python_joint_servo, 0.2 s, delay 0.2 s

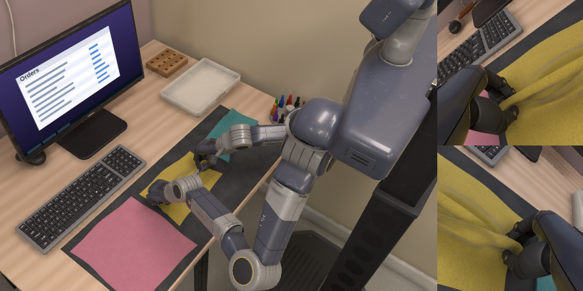R joints -49 19 3 72 -27 -63 51, 454 95 736, 0 5 -100, 100 3 0, 0, tips 17 47 120, 23 59 124, 6 57 123, -10 42 56, -22 42 51. L joints 91 40 -110 93 25 -43 26, 458 289 737, 1 -6 -100, -100 -3 -1, 0, tips 17 -45 121, 24 -59 125, 5 -59 124, -10 -43 56, -22 -41 51. Torso joints 589. Base. Camera -96 795 1843, 39 -54 -74, -79 -62 4
right.servo_j([-0.857, 0.336, 0.059, 1.249, -0.470, -1.107, 0.889])
right.gripper.move(0.000)
right.move_thumb(0.017, 0.047, 0.120)
right.move_index(0.023, 0.059, 0.124)
right.move_middle(0.006, 0.057, 0.123)
right.move_ring(-0.010, 0.042, 0.056)
right.move_little(-0.022, 0.042, 0.051)
left.servo_j([1.588, 0.696, -1.926, 1.614, 0.433, -0.746, 0.454])
left.gripper.move(0.000)
left.move_thumb(0.017, -0.045, 0.121)
left.move_index(0.024, -0.059, 0.125)
left.move_middle(0.005, -0.059, 0.124)
left.move_ring(-0.010, -0.043, 0.056)
left.move_little(-0.022, -0.041, 0.051)
torso.move(0.589)
base.move(0.000, 0.000, 0.000)

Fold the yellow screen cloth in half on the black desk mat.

right.servo_j([-0.858, 0.343, 0.058, 1.312, -0.457, -1.170, 0.857])
right.move_thumb(0.018, 0.064, 0.113)
right.move_index(0.021, 0.049, 0.120)
right.move_middle(0.005, 0.047, 0.119)
right.move_ring(-0.010, 0.043, 0.056)
right.move_little(-0.021, 0.042, 0.051)
left.servo_j([1.604, 0.725, -1.916, 1.687, 0.456, -0.806, 0.459])
left.move_thumb(0.019, -0.062, 0.113)
left.move_index(0.021, -0.046, 0.120)
left.move_middle(0.005, -0.048, 0.119)
left.move_ring(-0.010, -0.044, 0.056)
left.move_little(-0.021, -0.041, 0.052)
